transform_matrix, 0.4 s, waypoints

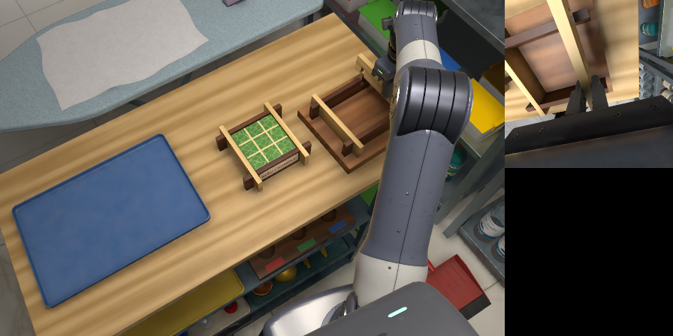R 559 -277 116, -1 1 -100, 27 -96 -1, 12. Base. Camera -1 188 1009, 46 -9 -88, -29 -95 -5
matrix: 0.962 0.273 -0.006 0.559 0.273 -0.962 0.009 -0.277 -0.004 -0.011 -1.000 0.116; gripper: 0.012
base: 0.000 0.000 0.000

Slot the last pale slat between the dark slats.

matrix: 0.960 0.281 -0.006 0.559 0.281 -0.960 0.001 -0.277 -0.006 -0.002 -1.000 0.112; gripper: 0.000
